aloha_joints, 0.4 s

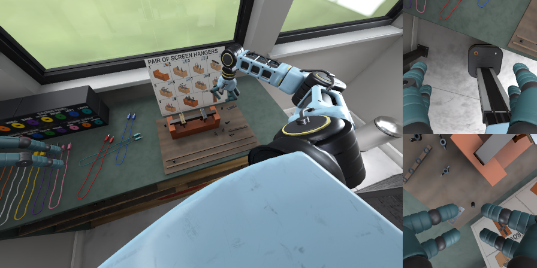R joints 38 71 -41 91 75 -89 -15, 458 -443 129, 0 1 -100, 88 47 0, 24, tips 19 -20 109, 19 20 109, -19 20 109, -19 -20 109. L joints 134 58 -105 121 -59 98 -28, 360 198 379, 0 0 -100, 0 -100 0, 112, tips 19 66 131, 19 -66 131, -19 -66 131, -19 66 131. Torso joints 745. Base. Head -36 58. Camera 108 -41 630, 42 -31 -85, -59 -81 0
[2.336, 1.008, -1.834, 2.112, -1.028, 1.703, -0.483, 1.00, 0.019, 0.066, 0.131, 0.019, -0.066, 0.131, -0.019, -0.066, 0.131, -0.019, 0.066, 0.131, 0.669, 1.231, -0.713, 1.585, 1.313, -1.558, -0.258, 0.22, 0.019, -0.020, 0.109, 0.019, 0.020, 0.109, -0.019, 0.020, 0.109, -0.019, -0.020, 0.109, 0.745, 0.000, 0.000, 0.000, -0.632, 1.019]

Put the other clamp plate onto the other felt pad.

[2.336, 1.007, -1.835, 2.112, -1.028, 1.703, -0.483, 1.00, 0.019, 0.066, 0.131, 0.019, -0.066, 0.131, -0.019, -0.066, 0.131, -0.019, 0.066, 0.131, 0.612, 1.175, -0.702, 1.233, 1.278, -1.416, -0.059, 0.22, 0.019, -0.020, 0.109, 0.019, 0.020, 0.109, -0.019, 0.020, 0.109, -0.019, -0.020, 0.109, 0.745, 0.000, 0.000, 0.000, -0.632, 1.019]
